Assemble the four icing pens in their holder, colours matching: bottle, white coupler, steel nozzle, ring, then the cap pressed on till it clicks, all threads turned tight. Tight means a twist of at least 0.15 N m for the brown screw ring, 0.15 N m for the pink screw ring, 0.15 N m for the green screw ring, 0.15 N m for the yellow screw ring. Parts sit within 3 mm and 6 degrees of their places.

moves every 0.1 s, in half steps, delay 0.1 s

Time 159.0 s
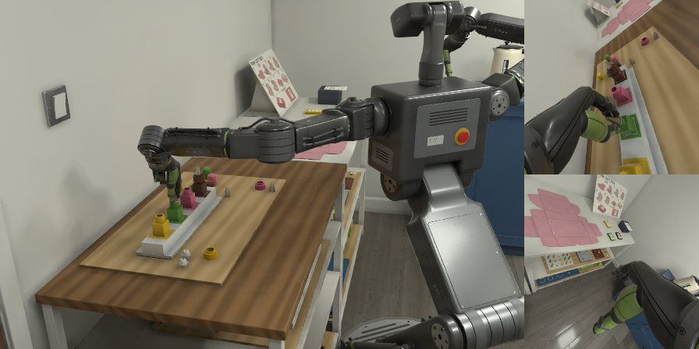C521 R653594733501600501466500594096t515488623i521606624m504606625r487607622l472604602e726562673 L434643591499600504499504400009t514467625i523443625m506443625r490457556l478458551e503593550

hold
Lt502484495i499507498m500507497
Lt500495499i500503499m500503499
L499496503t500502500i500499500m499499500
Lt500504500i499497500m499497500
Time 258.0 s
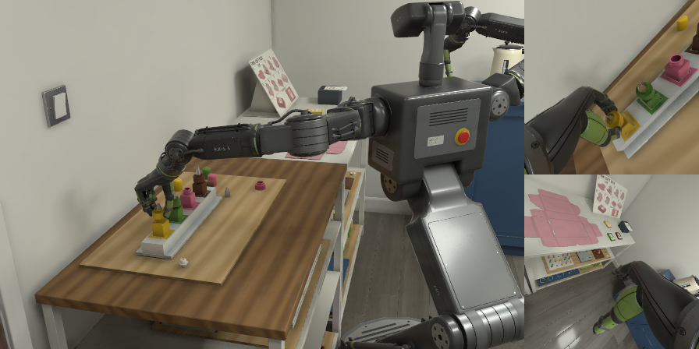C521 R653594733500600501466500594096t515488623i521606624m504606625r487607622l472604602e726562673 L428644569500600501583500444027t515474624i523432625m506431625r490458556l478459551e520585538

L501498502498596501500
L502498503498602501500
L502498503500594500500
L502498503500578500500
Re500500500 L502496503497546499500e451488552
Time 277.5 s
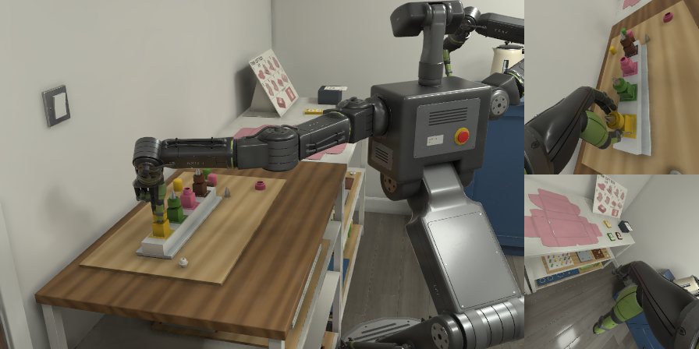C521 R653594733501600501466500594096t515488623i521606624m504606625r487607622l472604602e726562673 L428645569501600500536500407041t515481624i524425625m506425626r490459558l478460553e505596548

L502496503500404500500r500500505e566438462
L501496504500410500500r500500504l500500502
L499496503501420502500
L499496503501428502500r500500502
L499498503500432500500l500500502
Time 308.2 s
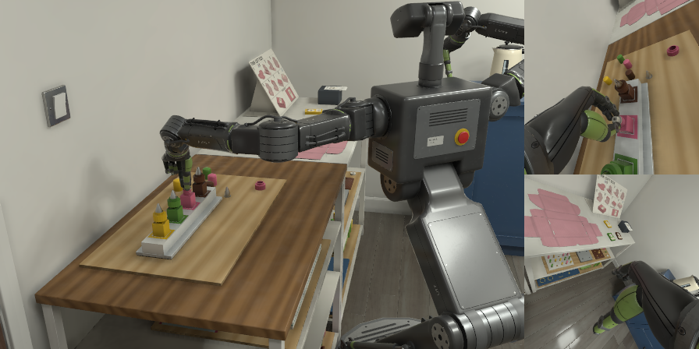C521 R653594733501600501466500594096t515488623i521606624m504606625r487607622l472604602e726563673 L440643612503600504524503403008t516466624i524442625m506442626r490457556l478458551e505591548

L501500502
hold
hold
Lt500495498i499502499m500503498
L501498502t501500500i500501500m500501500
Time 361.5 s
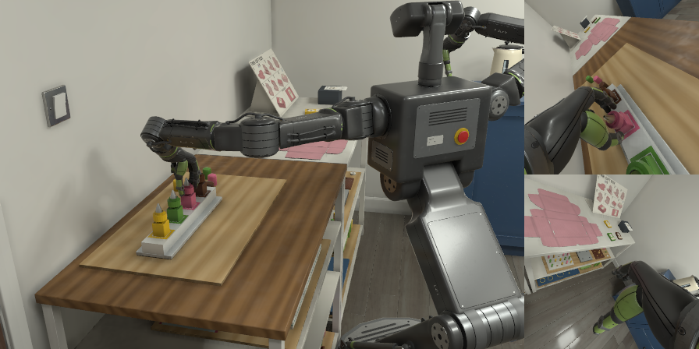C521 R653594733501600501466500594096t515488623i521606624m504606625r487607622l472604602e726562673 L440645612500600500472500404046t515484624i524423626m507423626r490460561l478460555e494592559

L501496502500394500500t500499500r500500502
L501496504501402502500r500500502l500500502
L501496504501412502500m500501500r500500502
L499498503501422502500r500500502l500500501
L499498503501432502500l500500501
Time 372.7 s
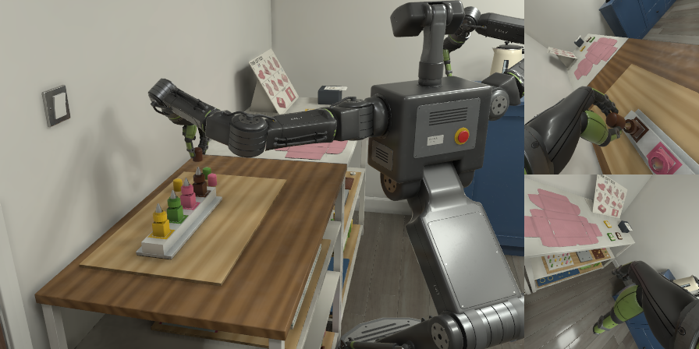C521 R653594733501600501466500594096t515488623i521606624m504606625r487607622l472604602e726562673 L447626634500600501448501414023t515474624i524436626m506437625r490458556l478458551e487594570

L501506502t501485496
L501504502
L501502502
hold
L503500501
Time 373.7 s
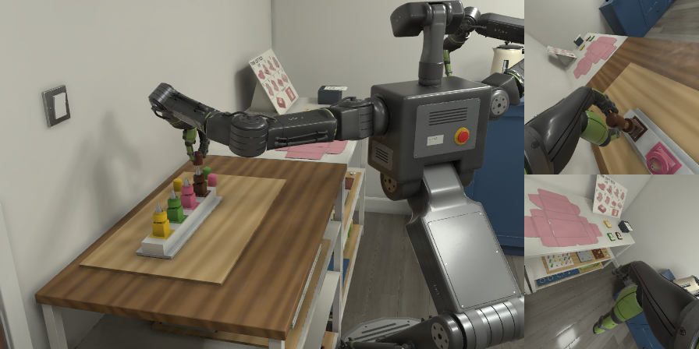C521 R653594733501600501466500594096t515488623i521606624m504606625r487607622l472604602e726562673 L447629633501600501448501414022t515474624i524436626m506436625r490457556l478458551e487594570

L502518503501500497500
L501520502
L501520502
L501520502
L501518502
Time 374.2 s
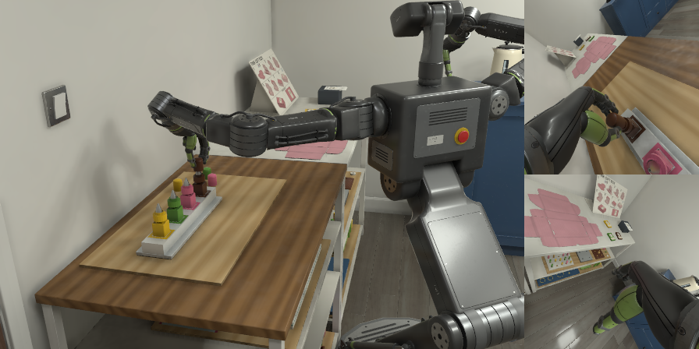C521 R653594733501600501466500594096t515488623i521606624m504606625r487607622l472604602e726562673 L447634634503600501448502414022t515474624i524436626m506436625r490457556l478458551e487594570

L501514502
L503510501
L503506501
L501502502
L501500502
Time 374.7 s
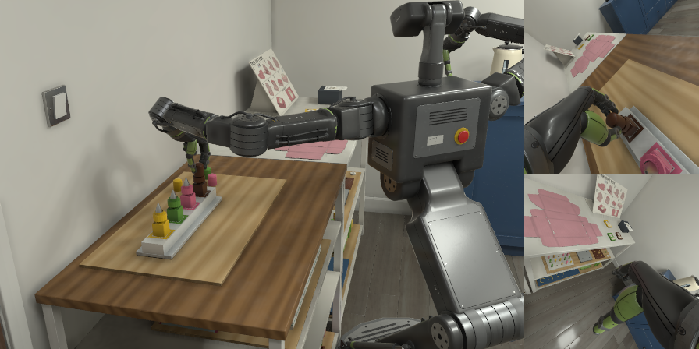C521 R653594733501600501466500594096t515488623i521606624m504606625r487607622l472604602e726562673 L447638634502600501448502414022t515474624i524436626m506436625r490457556l478458551e488594569

L501500502
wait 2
L501498502t501493499i499505499m500503499
Lt501500500i500501500m500501500
L501496502t500502500i500498500m500498500
L501492502t500504500i500496500m500496500
L501472502t500508500i500488500m500489500r500501502l500501501
L503452508r500503503l501502505
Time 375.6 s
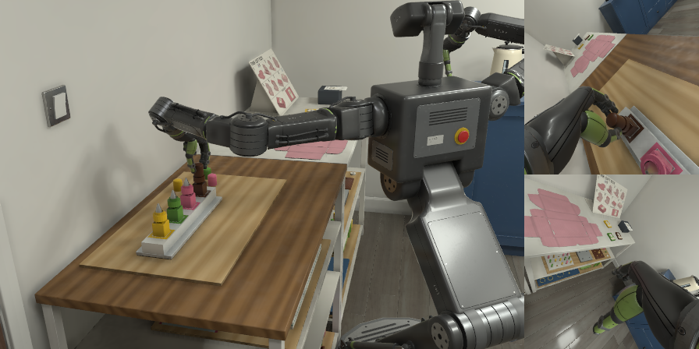C521 R653594733501600501466500594096t515488623i521606624m504606625r487607622l472604602e726562673 L447638634502600501448502414027t515477624i524434626m506434625r490457556l478458551e487594569

L508448533t500503500i500494499r500502506l500501503
L511462563m501498500r500501504l501502506
L513494590498500501500
L513528605499500503500t500499500r500500502
L516552610r500500502l500500502
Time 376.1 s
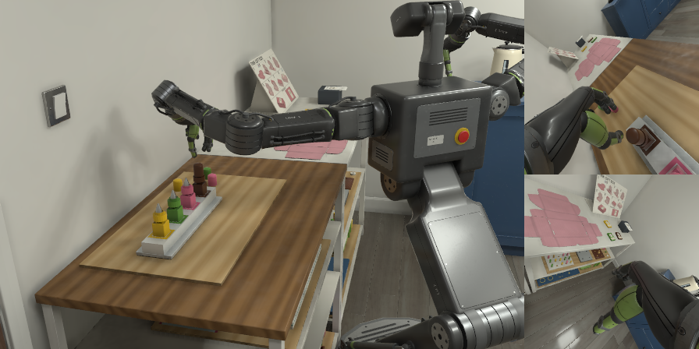C521 R653594733501600501466500594096t515488623i521606624m504606625r487607622l472604602e726562673 L448629646502600501449502414042t515482624i524425625m506425626r490460562l479461557e484595577

L517562607r500500502
L516568595499500503500r500500502
L513572583r500500502
L509564557r500500502
L506554530
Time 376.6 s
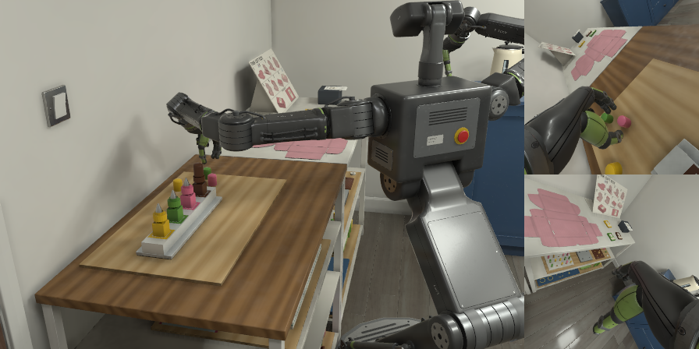C521 R653594733501600500466500594096t515488623i521606624m504606625r487607622l472604602e726562673 L452646672501600500448500414041t515481624i524425625m507425626r490460565l478461559e479599594

L502536511
L502518503
L502506499
L502502499
hold
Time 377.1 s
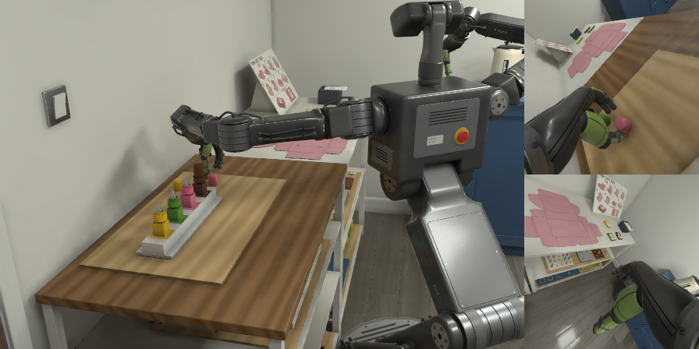C521 R653594733501600500466500594096t515488623i521606624m504606625r487607622l472604602e726562673 L452655677500600500448500414041t515481624i524425625m507425626r490460566l478461559e479601597

hold
hold
L499516496
L498532494
L498538497
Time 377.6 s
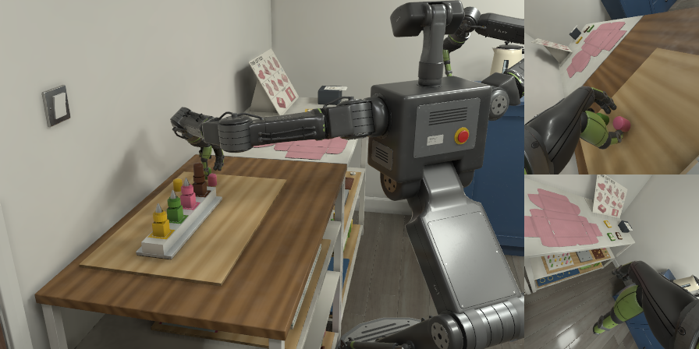C521 R653594733501600500466500594096t515488623i521606624m504606625r487607622l472604602e726562673 L452658676500600500448500414041t515481624i524425625m507425626r490460566l478461559e479602597

L499532498
L500518500
hold
hold
hold
Lt500495500i500504500m500506500
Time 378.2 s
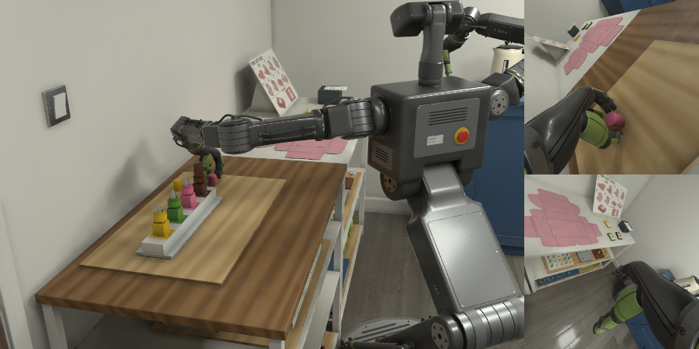C521 R653594733501600500466500594096t515488623i521606624m504606625r487607622l472604602e726562673 L452664676500600500448500414041t515481624i524425625m507425626r490460566l478461559e479603598

hold
Lt500495500i500504500m500506500
Lt500495500i500504500m500506500
Lt500496500i500504500m500506500
Lt500496500i500504500m500506500
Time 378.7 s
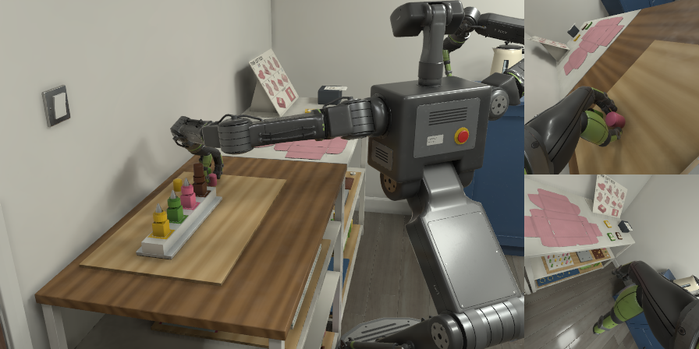C521 R653594733501600500466500594096t515488623i521606624m504606625r487607622l472604602e726562673 L452664676500600500448500414028t515475625i524431625m507433626r490460566l478461559e479603598

Lt500501500i500504500m500501499
Li500504500
Li500504500
Lt500495499i499500500m500502500
Lt501489498i499502499m500504499r500500499l500500499
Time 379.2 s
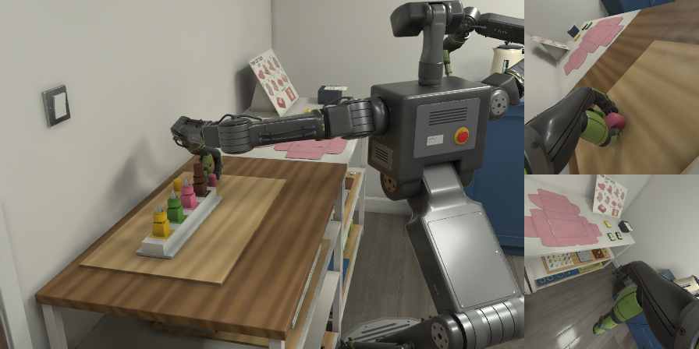C521 R653594733501600500466500594096t515488623i521606624m504606625r487607622l472604602e726562673 L452664676500600500448500414026t515477625i524436625m507435625r490460566l478461559e479603598

Lt501485496i499504498m499506498r500500497l501500497
L503488501t501489498
L503466501r500500497
L501444497r500500497l501499498
L499434496l501500498
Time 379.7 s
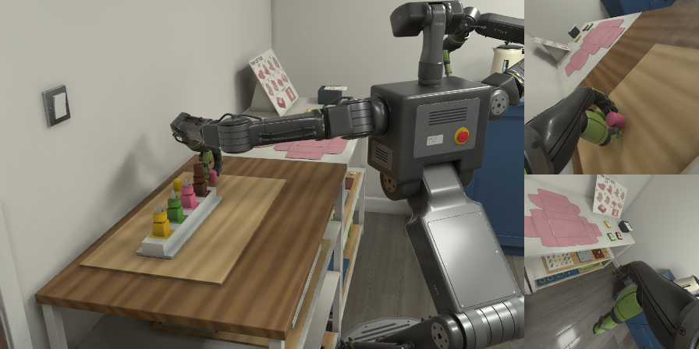C521 R653594733501600500466500594096t515488623i521606624m504606625r487607622l472604602e726562673 L452659676500600500448500414023t515474624i524435625m506436625r490460562l479461556e479603598

L499428488500498500500r500500497l500500498
L498426479r500500497l500500498
L495428467500498500500
L491430455500496500500r500499498l500499498
L491434441500496500500
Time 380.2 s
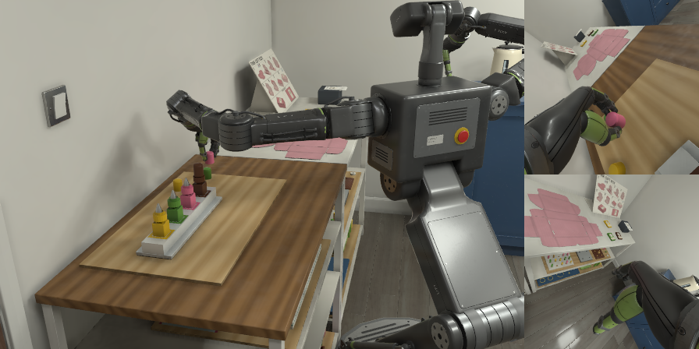C521 R653594733501600500466500594096t515488623i521606624m504606625r487607622l472604602e726562673 L451641670500600500450500414023t515474624i524435625m506436625r490460559l479460553e479599593

L490440427500496500500
L487450417500494500500t500490497r499499499l500499499
L485458406499494498500
L485464399499494498500e520494443
L482468394498494501500t500490498r500499499e521500445
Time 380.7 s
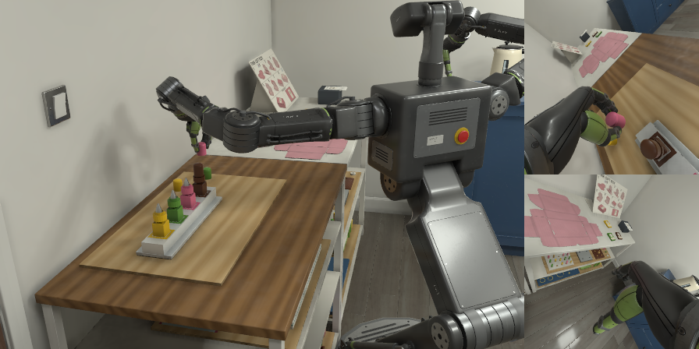C521 R653594733501600500466500594096t515488623i521606624m504606625r487607622l472604602e726562673 L447627649500600501454501411023t515473624i524435625m506436625r490459557l478459551e483595580

L482472394498494501500e522502451
L482476399500494500500
L484484405499496498500t500488497i499506499m500506498r500499499
L486492411499496498500t500490498i499505499m501505498
L488506429t500489497m501506498
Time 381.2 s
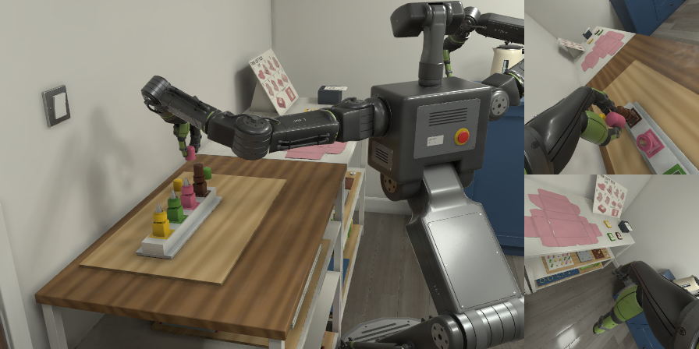C521 R653594733501600501466500594096t515488623i521606624m504606625r487607622l472604602e726563673 L442621621500600501459501409023t514473624i524435625m506436625r490458556l478459551e489594567

L493518454498498501500t500491498m500505498
L497524478
L499520496t501490498
L501514502
L501510504
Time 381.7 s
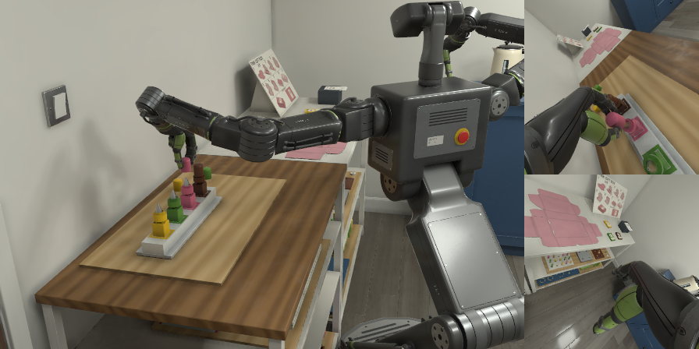C521 R653594733501600501466500594096t515488623i521606624m504606625r487607622l472604602e726563673 L441626612500600500460500408023t514474624i523435625m506436625r490457556l478459551e492594562

L502506503
L502504503
L501502502
L501502502
hold
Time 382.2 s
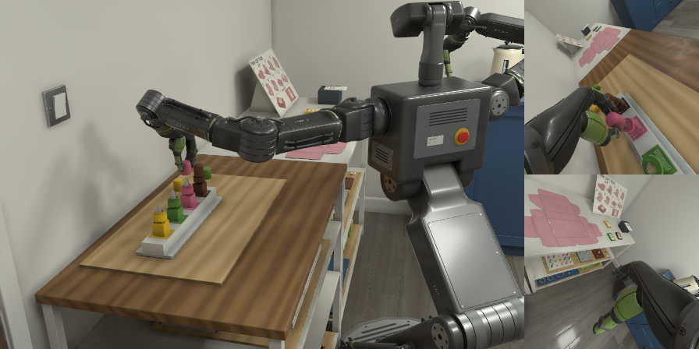C521 R653594733501600501466500594096t515488623i521606624m504606625r487607622l472604602e726563673 L441628612500600500460500408023t514474624i523435625m506436625r490457556l478459551e493595561

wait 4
L502498503
hold
hold
hold
L499508506502500499500
L499516506
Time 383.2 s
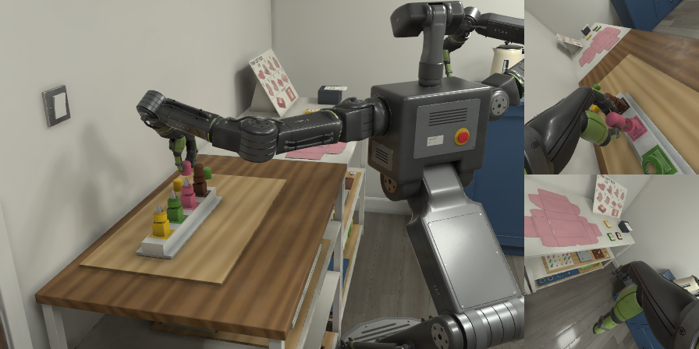C521 R653594733501600501466500594096t515488623i521606624m504606625r487607622l472604602e726562673 L441628612500600500460500408023t514474624i523435625m506436625r490457556l478459551e493595561

L499520506502500499500
L502520503
L501520502
L501520502
L502516503
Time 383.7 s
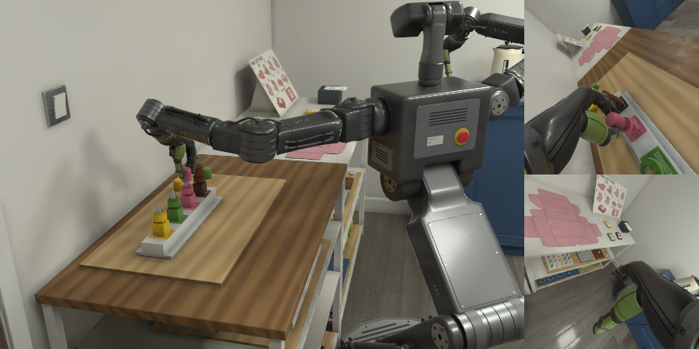C521 R653594733501600501466500594096t515488623i521606624m504606625r487607622l472604602e726563673 L440634612501600501460502408023t514474624i523435625m506436625r490457556l478459551e493595561

L502514503
L501510502
L501506502
L501506502
Lt501488498i500506499m500506498
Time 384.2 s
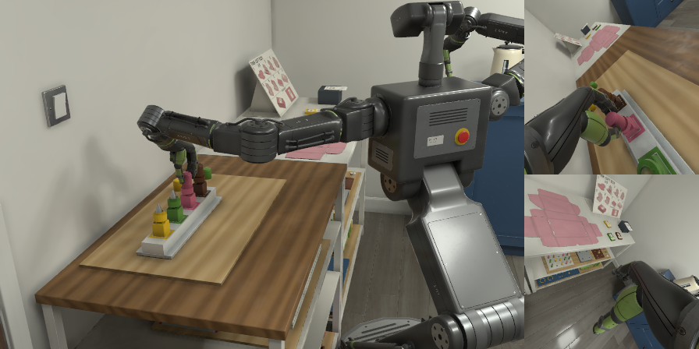C521 R653594733501600501466500594096t515488623i521606624m504606625r487607622l472604602e726562673 L440638613501600502460502408023t514474624i523435625m506436625r490457556l478459551e493595561

Lt501487497m500507497
Li499507498
hold
hold
L501498497506500498500t502487497
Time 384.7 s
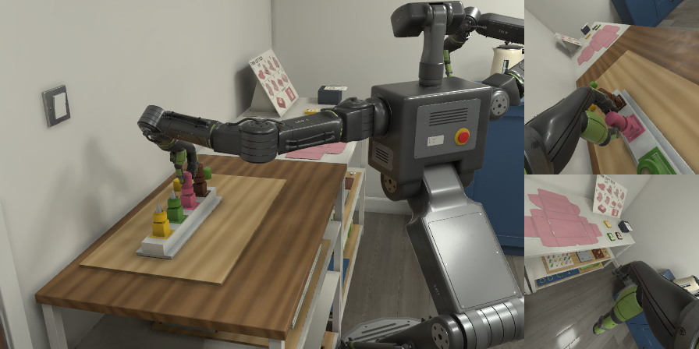C521 R653594733501600501466500594096t515488623i521606624m504606625r487607622l472604602e726563673 L440638613501600502460502408023t514473624i524435625m506436625r490457556l478459551e493596561

L499494496514500495500
L498498497512500497500
L500504500t501489497i499505498m500506498
L501506502t501490498i499505499m500505499
L501508502t501489497m500506498
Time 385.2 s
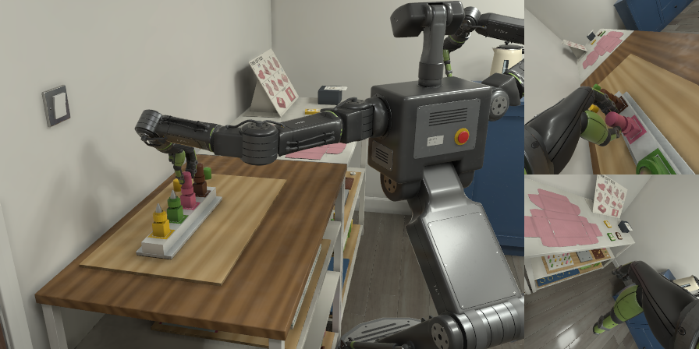C521 R653594733501600501466500594096t515488623i521606624m504606625r487607622l472604602e726563673 L440637612503600509460509409023t514473624i524435625m506436625r490457556l478459551e493596560

Lt501488497i499507498m500507497
L500508500t501487497i499508498m500508497
hold
hold
L499500498502500499500
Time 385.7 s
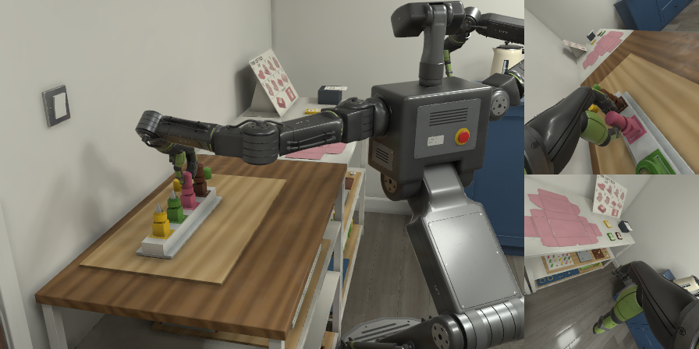C521 R653594733500600501466500594096t515488623i521606624m504606625r487607622l472604602e726562673 L440638612502600509460509409022t514473624i524435625m506435625r490457556l478459551e493596560

L499496498506500498500
L499500498
L500504500
L500504500
hold
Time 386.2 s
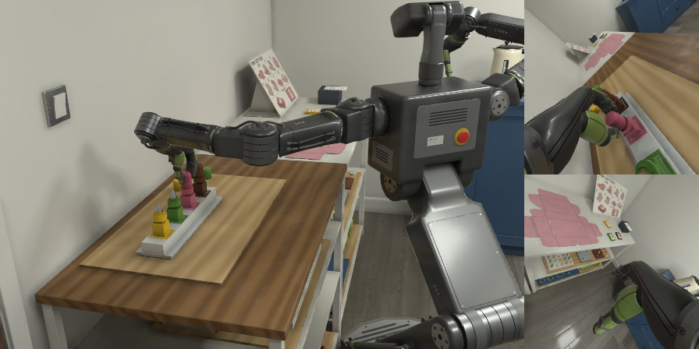C521 R653594733501600501466500594096t515488623i521606624m504606625r487607622l472604602e726563673 L440638612503599512460512409023t514473624i524435625m506436625r490457556l478459551e494597560

L502504499
hold
hold
L501504502
L502504503t503487497
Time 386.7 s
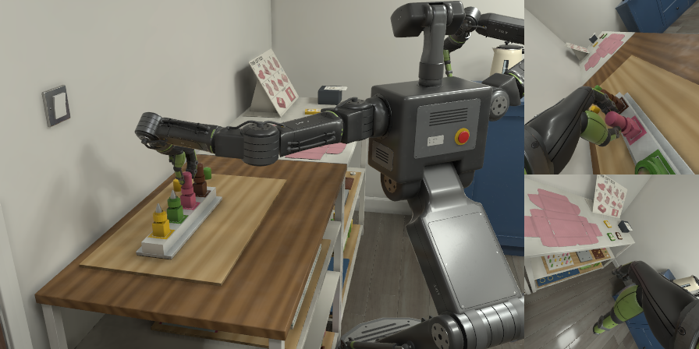C521 R653594733501600501466500594096t515488623i521606624m504606625r487607622l472604602e726562673 L440638612503599512460512409023t514473624i524435625m506436625r490457556l478459551e494597559

hold
L498502501
L497502502
L498504501
L499504498
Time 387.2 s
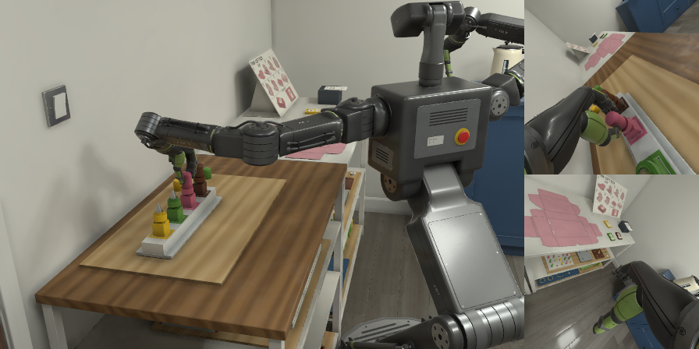C521 R653594733501600501466500594096t515488623i521606624m504606625r487607622l472604602e726563673 L440638612503599512460512409023t515473624i524435625m506436625r490457556l478459551e494597560

hold
hold
L500506500
L501506502
L501508502
